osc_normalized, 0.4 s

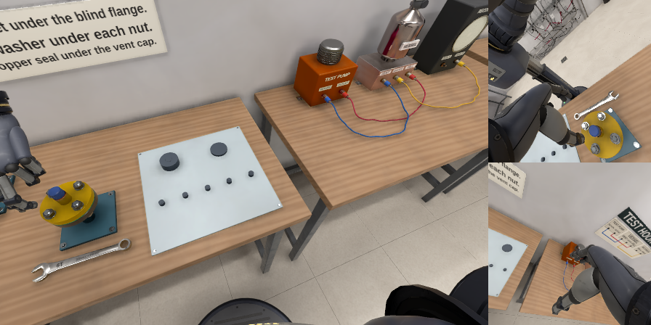R 479 -292 509, 0 0 -100, 100 0 0, 96, tips 15 -12 123, 21 106 124, 4 106 125, -13 107 122, -28 104 102. L 430 362 228, 0 0 -100, 98 18 0, 80, tips 15 1 124, 24 -94 126, 6 -94 125, -10 -41 66, -21 -39 59. Camera 124 -13 608, 60 -10 -79, -17 -99 0

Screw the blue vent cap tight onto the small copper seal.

done
